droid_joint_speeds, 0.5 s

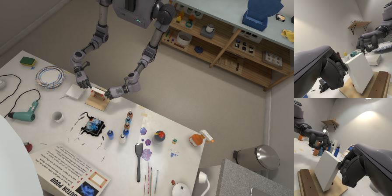R joints 9 2 95 68 -60 -50, 543 -80 859, 25 61 -75, 61 50 61, 0, tips 21 44 80, 20 45 124, 5 43 74, -11 40 67, -27 38 60. L joints 3 -7 101 55 -55 -47, 536 49 860, 34 -57 -75, -67 41 -61, 0, tips 21 -44 80, 20 -47 124, 5 -44 74, -11 -40 66, -27 -38 60. Torso joints 462. Base. Camera 978 414 1914, -47 -7 -88, -41 90 14

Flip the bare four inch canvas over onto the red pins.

[0.20, -0.01, -0.34, 0.07, 0.04, -0.14, 1.00, 0.000, 0.000, 0.000, 0.001, 0.008, 0.001, 0.000, 0.000, 0.000, 0.000, 0.000, 0.000, 0.000, 0.000, 0.000, 0.19, 0.06, -0.30, 0.11, 0.08, -0.09, 1.00, 0.000, 0.000, 0.000, 0.000, 0.000, 0.000, 0.000, 0.000, 0.000, 0.000, 0.000, 0.000, 0.000, 0.000, 0.000, 0.000, 0.000, 0.000, 0.000]
